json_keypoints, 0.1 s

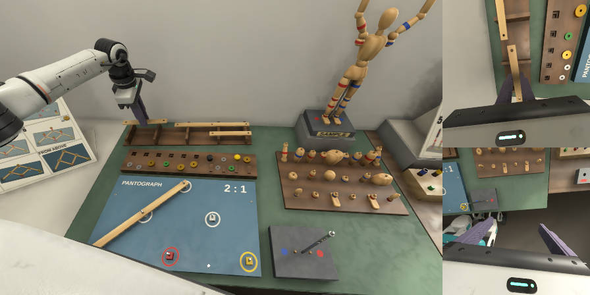R 280 -342 300, 0 0 -100, 0 -100 0, 128. L 574 449 96, 9 4 -100, -93 -34 -10, 19. Base. Head 16 50. Camera 144 22 565, 62 18 -76, 28 -96 0
{"right": {"points": [280.0, -342.0, 419.9, 280.0, -268.0, 299.9, 280.0, -416.0, 299.9]}, "left": {"points": [562.9, 444.9, 215.7, 555.2, 442.5, 94.4, 591.9, 456.0, 98.1]}, "base": [0.0, 0.0, 0.000], "head": [0.281, 0.868]}

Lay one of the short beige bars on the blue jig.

{"right": {"points": [280.1, -342.0, 419.6, 280.1, -268.0, 299.6, 280.1, -416.0, 299.6]}, "left": {"points": [527.9, 409.7, 227.3, 527.2, 409.0, 106.8, 545.5, 417.5, 108.4]}, "base": [-0.1, 0.0, 0.000]}
